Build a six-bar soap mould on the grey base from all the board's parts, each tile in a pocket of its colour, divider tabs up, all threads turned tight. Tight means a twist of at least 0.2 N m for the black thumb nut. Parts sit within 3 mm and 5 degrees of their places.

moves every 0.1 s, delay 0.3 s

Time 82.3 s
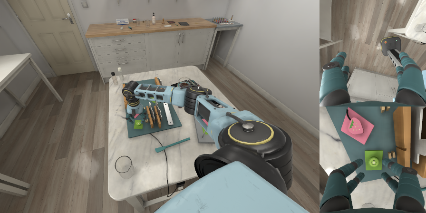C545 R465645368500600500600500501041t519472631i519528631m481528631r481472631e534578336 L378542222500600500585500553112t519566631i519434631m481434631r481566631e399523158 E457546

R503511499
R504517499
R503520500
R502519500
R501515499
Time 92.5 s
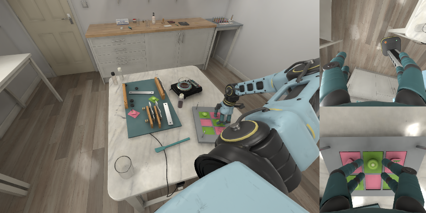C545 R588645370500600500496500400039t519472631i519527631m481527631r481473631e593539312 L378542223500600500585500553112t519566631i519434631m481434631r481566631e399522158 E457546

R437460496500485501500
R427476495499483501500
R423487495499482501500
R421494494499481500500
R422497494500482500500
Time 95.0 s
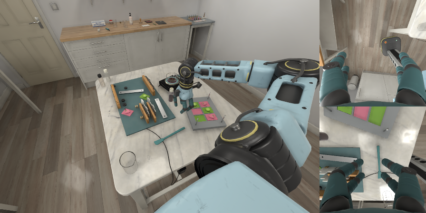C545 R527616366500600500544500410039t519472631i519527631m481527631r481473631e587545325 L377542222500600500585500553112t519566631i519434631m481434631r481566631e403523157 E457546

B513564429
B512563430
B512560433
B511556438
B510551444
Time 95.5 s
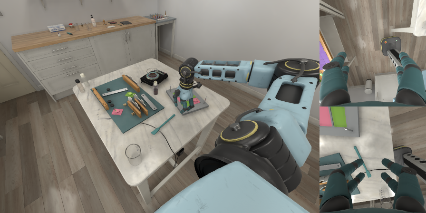C545 R527617367500600500544500410039t519472631i519527631m481527631r481473631e587545325 L378542223500600500585500553112t519566631i519434631m481434631r481566631e403522158 E457546

B508545450
B507537458
B505529467
B503521477
B502512488
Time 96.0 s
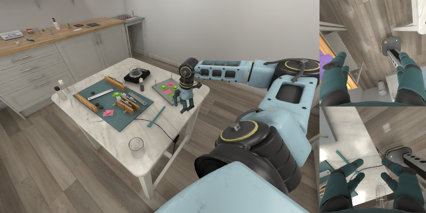C545 R528616367500600500544500410039t519472631i519527631m481527631r481473631e588545324 L378542223500600500585500553112t519566631i519434631m481434631r481566631e403523158 E457546

hold
hold
hold
hold
hold
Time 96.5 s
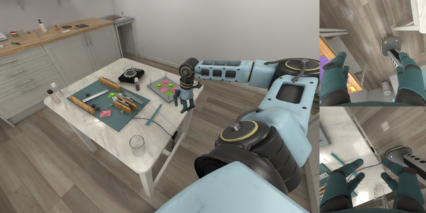C545 R528616367500600500544500410039t519472631i519527631m481527631r481473631e588545321 L378542223500600500585500553112t519566631i519434631m481434631r481566631e400523159 E457546

hold
B501501499
B506505497
B514512494
B522519490
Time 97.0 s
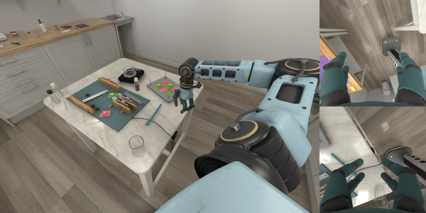C545 R527616366500600500544500410039t519472631i519527631m481527631r481473631e587545321 L378542222500600500585500553112t519566631i519434631m481434631r481566631e399523158 E457546

B529525486
B536530484
B541535481
B545538479
B548541477
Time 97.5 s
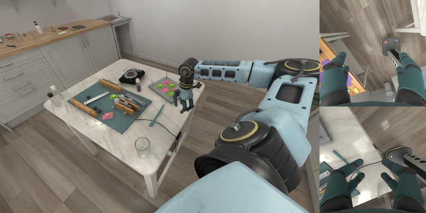C545 R527617366500600500544501410039t519472631i519527631m481527631r481473631e588545321 L377542222500600500585500553112t519566631i519434631m481434631r481566631e401523157 E457546

B551543477
B552543476
B551543476
B549542477
B547539479
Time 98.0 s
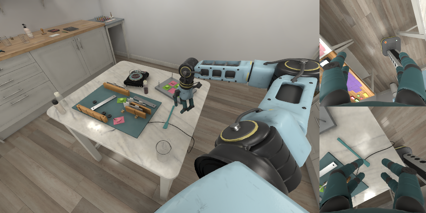C545 R527617367500600500544500410039t519472631i519527631m481527631r481473631e589545321 L378542223500600500585500553112t519566631i519434631m481434631r481566631e403523157 E457546

B543536480
B538532482
B531527485
B525521489
B518515492
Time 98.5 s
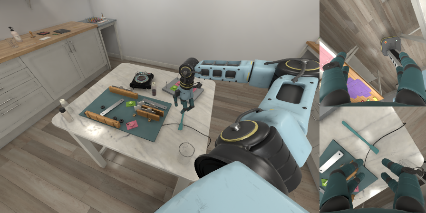C545 R528616366500600500544500410039t519472631i519527631m481527631r481473631e590545321 L378542222500600500585500553112t519566631i519434631m481434631r481566631e403523157 E457546

B510509495
hold
hold
hold
hold
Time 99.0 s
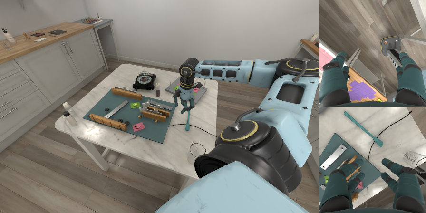C545 R528616366500600500544500410039t519472631i519527631m481527631r481473631e589545320 L378542222500600500585500553112t519566631i519434631m481434631r481566631e401523157 E457546

hold
hold
hold
hold
hold
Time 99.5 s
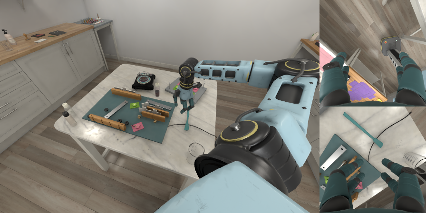C545 R527617367500600500544500410039t519472631i519527631m481527631r481473631e587545321 L378542223500600500585500553112t519566631i519434631m481434631r481566631e399523158 E457546

hold
hold
hold
R495491499i500501500m500501500r500499500
R488484498
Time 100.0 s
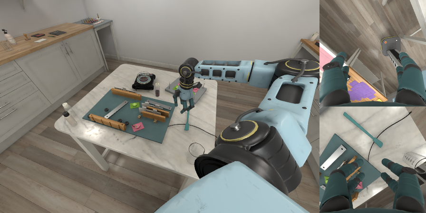C545 R527617366500600500544500410039t519472631i519527631m481527631r481473631e587545321 L378542222500600500585500553112t519566631i519434631m481434631r481566631e399523158 E457546

R467483497
R445487497
R427493497500501500500
R418497497
R416500496
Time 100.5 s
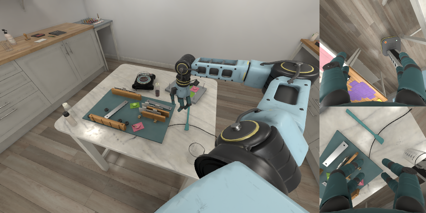C545 R521612366500600500544500410040t519472631i519528631m481528631r481472631e585548323 L378542222500600500585500553112t519566631i519434631m481434631r481566631e399523158 E457546

R416503494
R419514494
R425529494
R438547495501500500500
R452561497
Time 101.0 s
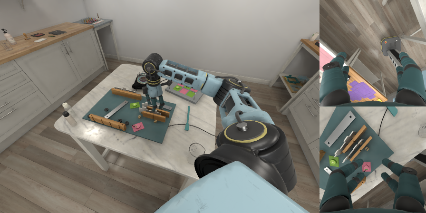C545 R488612365500600499543499410040t519472631i519528631m481528631r481472631e561569335 L378542222500600500585500553112t519566631i519434631m481434631r481566631e399523158 E457546

R470567498
R484565499
R494553499
R499539500
R501523500
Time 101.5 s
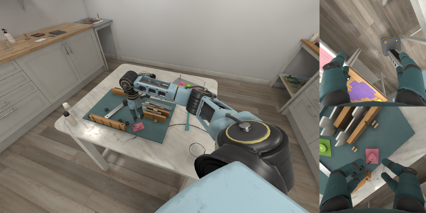C545 R466633364501600499542499409040t519472631i519528631m481528631r481472631e537579335 L378542222500600500585500553112t519566631i519434631m481434631r481566631e400523158 E457546

R502511500
hold
hold
hold
hold
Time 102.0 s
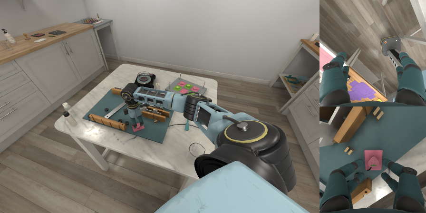C545 R464646364500600500543500410040t519472631i519528631m481528631r481472631e534584333 L378542222500600500585500553112t519566631i519434631m481434631r481566631e399523158 E457546

hold
hold
R502500500
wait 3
R502505499500501500500
R503510499
R502517499
R502519499
R501518499
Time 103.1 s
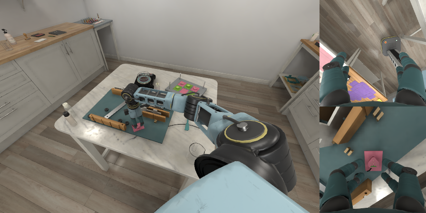C545 R465646364500600500542500409040t519472631i519528631m481528631r481472631e534584333 L378542222500600500585500553112t519566631i519434631m481434631r481566631e399523158 E457546

R501514499
R501509499
hold
hold
hold
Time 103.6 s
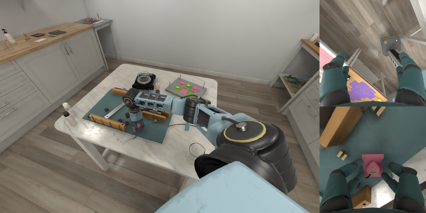C545 R465653364500600500542500409040t519472631i519528631m481528631r481472631e533586331 L378542222500600500585500553112t519566631i519434631m481434631r481566631e399523158 E457546

hold
Rt500505500i500495500m500495500r500505500
hold
Rt500505500r500505500
Rt500505500i500495500m500495500r500505500
Rt500501500i500499500m500495500r500505500
Rt500500499i500501500m500500501r500505500
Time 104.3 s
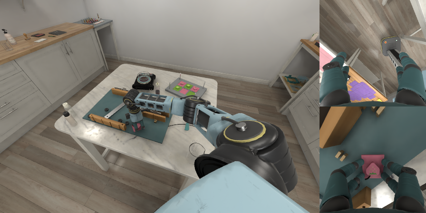C545 R465654364500600500542500409035t519475631i519526631m481526631r481473631e533587331 L378542222500600500585500553112t519566631i519434631m481434631r481566631e399523158 E457546

Rt500504499i500495499m500496499r500505499
Rt500509498i500488497m500488497r500512497
Rt500513496i500480493m500480493r500519493
Rt500514495i500478492m500478492r500521492
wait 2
R501492500i500479493
R502479500
R504460501500502500500
R507446501500504500500
R514439503500508500500
R521437506500512500500
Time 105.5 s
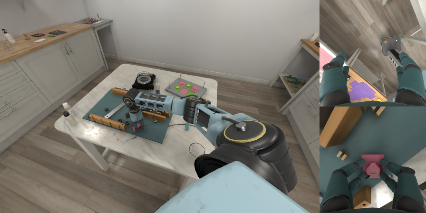C545 R465652364500600500542500409033t519476631i519525631m481525631r481476631e534586332 L378542222500600500585500553112t519566631i519434631m481434631r481566631e400523158 E457546

R531443510500519500500
R540451514499525500500
R548464516499529500500
R552476517499531500500
R554486517499532500500
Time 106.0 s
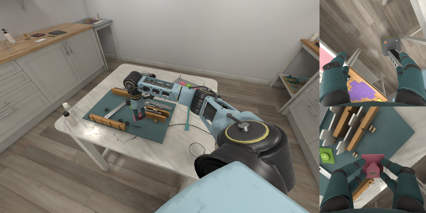C545 R471629366500600501529501404032t519476631i519525631m481525631r481476631e542579336 L378542222500600500585500553112t519566631i519434631m481434631r481566631e399523158 E457546

R554493518500533499500
R553496518500533499500
R552497518500533499500
R549497517500531500500
R545496515500528500500
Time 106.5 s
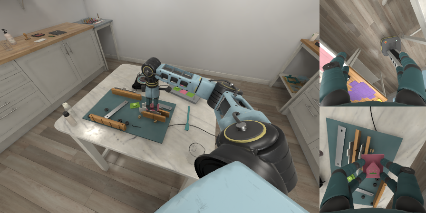C545 R491619373499600500486500401032t519476631i519525631m481525631r481476631e558573335 L378542222500600500585500553112t519566631i519434631m481434631r481566631e399523158 E457546

R536495511500522500500
R526494507500516499500
R515495504
hold
hold
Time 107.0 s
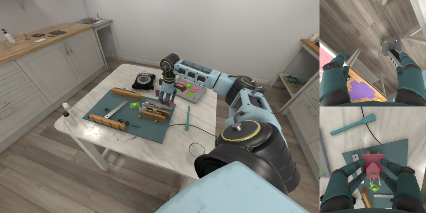C545 R510618380500600500446500416032t519476631i519525631m481525631r481476631e570566332 L378542222500600500585500553112t519566631i519434631m481434631r481566631e399523158 E457546

hold
hold
hold
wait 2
R500500498
hold
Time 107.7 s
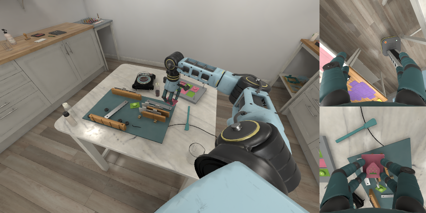C545 R514617381501600500440500420032t519476631i519525631m481525631r481476631e572565331 L378542222500600500585500553112t519566631i519434631m481434631r481566631e399523158 E457546

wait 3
B505500499
B513499497
B522498494
B531497492
B539496490
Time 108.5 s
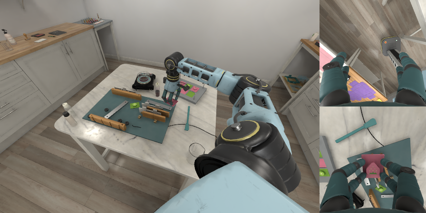C545 R514617381500600500440500420032t519476631i519525631m481525631r481476631e571565332 L378542222500600500585500553112t519566631i519434631m481434631r481566631e399523158 E457546

B545495488
B550495487
B553494487
B554494486
B555494486
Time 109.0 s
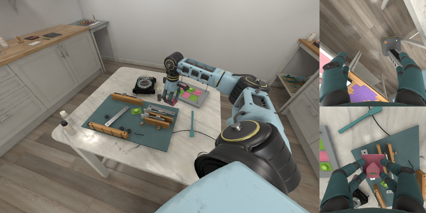C545 R514617381501600500440500420032t519476631i519525631m481525631r481476631e571565331 L378542223500600500585500553112t519566631i519434631m481434631r481566631e399523158 E457546

B554495486
B551495487
B546495488
B541495489
B534496491
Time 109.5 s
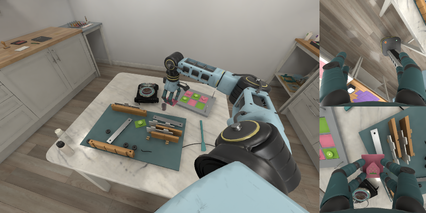C545 R514617381501600500440500420032t519476631i519525631m481525631r481476631e572565331 L378542222500600500585500553112t519566631i519434631m481434631r481566631e399523158 E457546

B525498493
B516499496
B507499498
hold
hold
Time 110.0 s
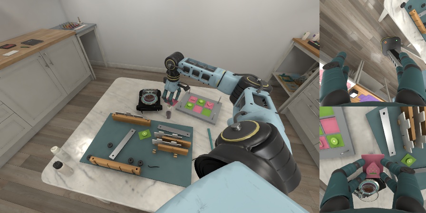C546 R515617380501600500440500420032t519476631i519525631m481525631r481476631e573564329 L378542222500600500585500553112t519566631i519434631m481434631r481566631e400523156 E457546

hold
hold
hold
hold
hold
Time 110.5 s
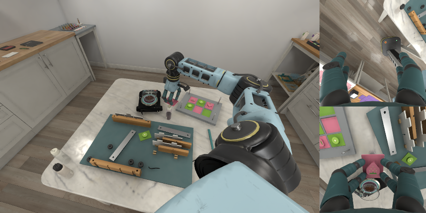C545 R514617381500600500440500420032t519476631i519525631m481525631r481476631e571565331 L378542222500600500585500553112t519566631i519434631m481434631r481566631e399523158 E457546

hold
R504491499500503500500
R509484502500508501500
R523483507500519501500
R537487512500531500500
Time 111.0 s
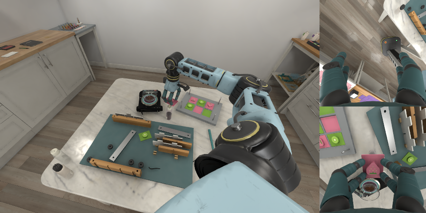C545 R514617381501600500440500420032t519476631i519525631m481525631r481476631e572565331 L378542222500600500585500553112t519566631i519434631m481434631r481566631e399523158 E457546

R548492515500540500500
R553495516500544500500
R555497517500545500500
R555500517500545500500
R554506517501545499500
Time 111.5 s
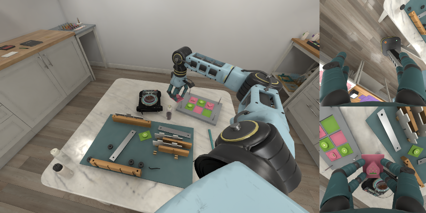C545 R524612384500600500419500441032t519476631i519525631m481525631r481476631e577560329 L378542222500600500585500553112t519566631i519434631m481434631r481566631e399523158 E457546

R553513517501545499500
R551525516501543499500
R547538514500540500500
R539550511500532500500
R529559508501524499500
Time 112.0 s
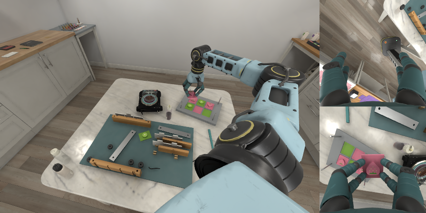C545 R546614392500600500400500503032t519476631i519525631m481525631r481476631e583552325 L378542222500600500585500553112t519566631i519434631m481434631r481566631e399523158 E457546

R518561505501515499500 L500500499
R510558502501508499500
R504547500
R501535498
R500520498
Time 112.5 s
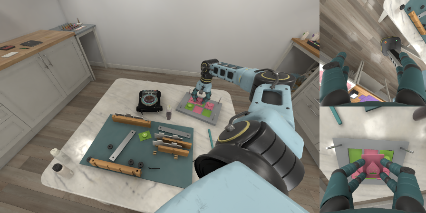C545 R561634397500600499411500545032t519476631i519525631m481525631r481476631e581558326 L378542222500600500585500553112t519566631i519434631m481434631r481566631e399523158 E457546

hold
R500502499500500500500
hold
hold
hold
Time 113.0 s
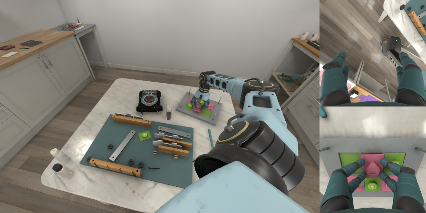C545 R563647397500600500412500548032t519476631i519525631m481525631r481476631e577566327 L378542222500600500585500553112t519566631i519434631m481434631r481566631e399523158 E457546

hold
hold
R500499498
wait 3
R501500499501501500500
R503501499
R503504499
R502506499
R501507498
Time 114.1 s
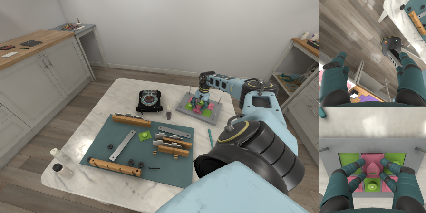C545 R562648397500600500412500548032t519476631i519525631m481525631r481476631e577566327 L378542222500600500585500553112t519566631i519434631m481434631r481566631e399523158 E457546

R500506498
R500505498
R500504499
hold
hold
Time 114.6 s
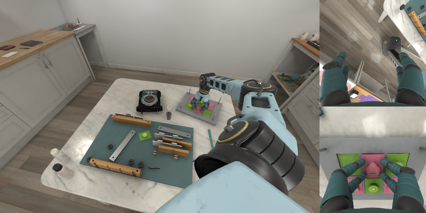C545 R563650397500600500413500549032t519476631i519525631m481525631r481476631e577567327 L378542222500600500585500553112t519566631i519434631m481434631r481566631e399523158 E457546

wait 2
Rt500513497i500481494m500481494r500519494
Rt500506499i500489497m500489497r500510497
Rt500499500i500499499m500499499r500500499
Rt500496500i500503500m500503500r500496500
Rt500496500i500504500m500504500r500496500
Rr500496500
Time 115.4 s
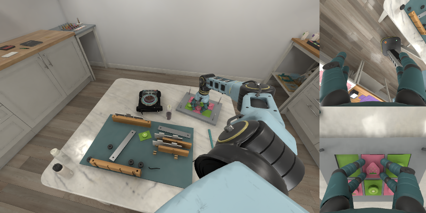C545 R563652397500600500413500549033t519476631i519525631m481525631r481476631e576568327 L378542222500600500585500553112t519566631i519434631m481434631r481566631e399523158 E457546

Ri500502500m500502500r500498500
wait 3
R500488498
R499475498500499500500
R495455496500496500500
R488440492500490500500
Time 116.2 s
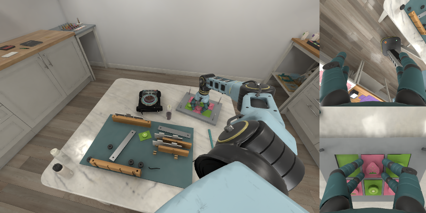C545 R563652397500600500413500549040t519472631i519528631m481528631r481472631e576568327 L378542222500600500585500553112t519566631i519434631m481434631r481566631e399523158 E457546

R475435484500480500500
R462440476499470500500
R452455470499462500500
R447470468499457500500
R445483467499455501500
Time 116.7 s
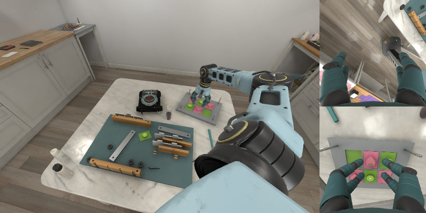C545 R559634396500600501408500540040t519472631i519528631m481528631r481472631e582556325 L378542222500600500585500553112t519566631i519434631m481434631r481566631e399523158 E457546

R444492467499454501500
R444496467499454501500
R443498467499454500500
R444499467500455500500
R444499467500455500500
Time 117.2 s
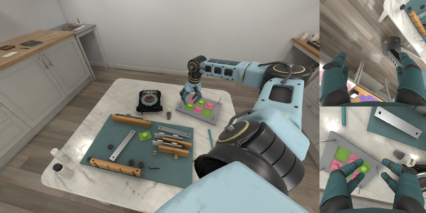C545 R539622384500600501402501483040t519472631i519528631m481528631r481472631e584550324 L378542223500600500585500553112t519566631i519434631m481434631r481566631e399523158 E457546

R444500467500455501500
R444499468499455501500
R444500468499455501500e468531513
R444501468500455500500
R444504467500455500500
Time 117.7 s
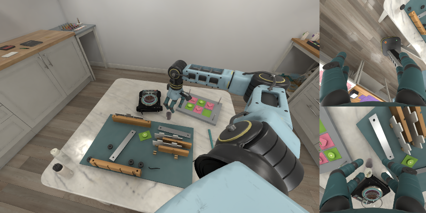C545 R515622370501600501433501426040t519472631i519528631m481528631r481472631e578560328 L378542222500600500585500553112t519566631i519434631m481434631r481566631e399523158 E457546

R445510467500455500500
R446523468500456501500
R450536470500459501500
R461546477500468501500
R474551484500478501500
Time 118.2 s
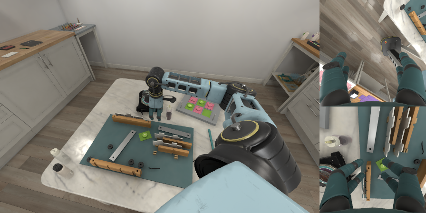C545 R492623357501600500491500400040t519472631i519528631m481528631r481472631e564573332 L378542222500600500585500553112t519566631i519434631m481434631r481566631e399523158 E457546

R487546491
R496536496
R501521498
hold
R502503500501500500500
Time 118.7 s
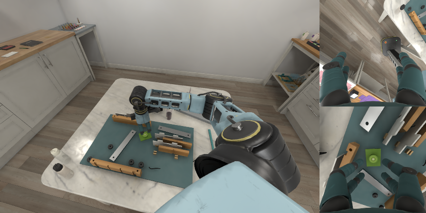C545 R476640349500600500534500406040t519472631i519528631m481528631r481472631e551583332 L378542222500600500585500553112t519566631i519434631m481434631r481566631e400523158 E457546

R501501500
hold
hold
R502505500
R503511500500499500500
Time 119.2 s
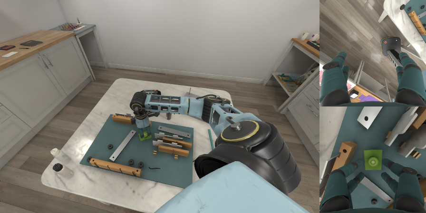C545 R476646348500600500535500406040t519472631i519528631m481528631r481472631e551585331 L378542222500600500585500553112t519566631i519434631m481434631r481566631e399523158 E457546

R503517500
R503520500
R502518500
R502515500
R501509499500500501500
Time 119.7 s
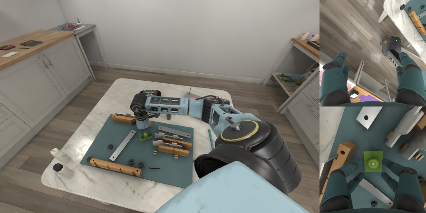C545 R477649348501600500536500407040t519472631i519528631m481528631r481472631e550586331 L378542222500600500585500553112t519566631i519434631m481434631r481566631e399523158 E457546

hold
hold
hold
hold
Rt500505500i500496500m500495500r500505500
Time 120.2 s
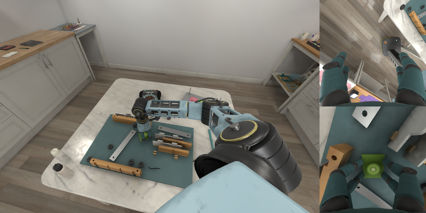C545 R477654349500600500536500407040t519472631i519528631m481528631r481472631e550587330 L378542222500600500585500553112t519566631i519434631m481434631r481566631e399523158 E457546

hold
Rt500505500r500505500
Rt500505500i500496500m500495500r500505500
Rt500502500i500499500m500501500r500505500
Rt500501500i500500501m500499500r500501500
Rt500505498i500492498m500492498r500508498
Rt500510497i500484496m500484496r500515495
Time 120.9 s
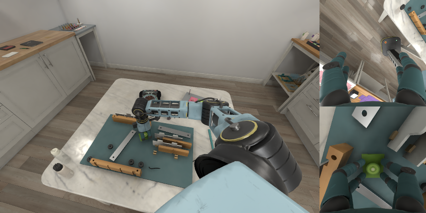C545 R477654349500600500536500407033t519477631i519525631m481525631r481477631e550587330 L378542223500600500585500553112t519566631i519434631m481434631r481566631e399523158 E457546

Rt500514495i500479493m500478493r500521492
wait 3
R501490499
R502476499
R504454501500503500500
R510437503500506500500
R522430508500515500500
R536432514500524500500
R548445519499533500500
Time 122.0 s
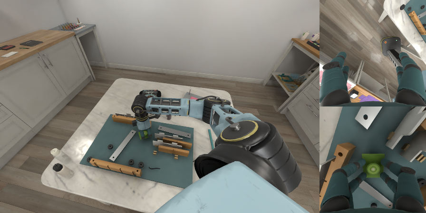C545 R477648348500600500535500406032t519477631i519525631m481525631r481477631e552585331 L378542222500600500585500553112t519566631i519434631m481434631r481566631e399523158 E457546

R556461523499538499500
R561477524499542499500
R563488525499543499500
R562494525500543500500
R562497525500543500500
